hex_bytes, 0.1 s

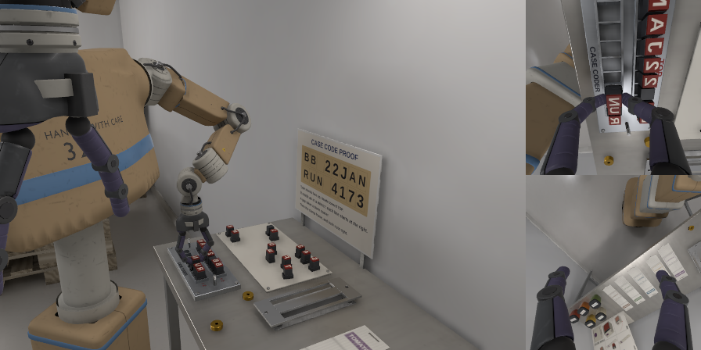R -165 150 303, 0 100 0, 28 0 96, 126, tips 0 -74 146, 0 74 147. L -193 576 1013, 1 100 1, 90 -1 44, 17, tips 0 18 145, 0 -15 146. Base. Camera 630, 0 30 95, 100 0 0

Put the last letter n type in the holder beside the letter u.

8008008008008008000008008008008008008007FE805815800800800FBD800800800800800800800800800
